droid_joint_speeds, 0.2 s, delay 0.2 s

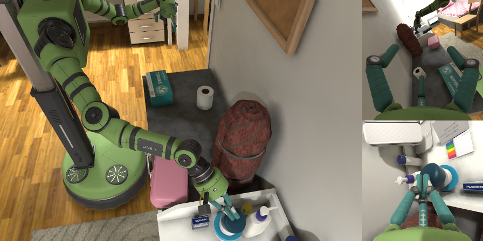R joints 45 59 -25 43 37 -46 -121, 549 -752 167, 49 -57 -66, -87 -31 -37, 5. L joints 37 32 -14 82 -58 89 -65, 490 118 307, -10 -99 -7, -99 10 5, 102. Torso joints 723. Camera 353 -994 895, 11 65 -76, 99 -17 0

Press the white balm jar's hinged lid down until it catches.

[-0.14, 0.00, 0.00, 0.12, -0.05, 0.02, 0.16, 0.93, 0.00, 0.00, 0.00, 0.00, 0.00, 0.00, 0.00, 0.00, 0.000]
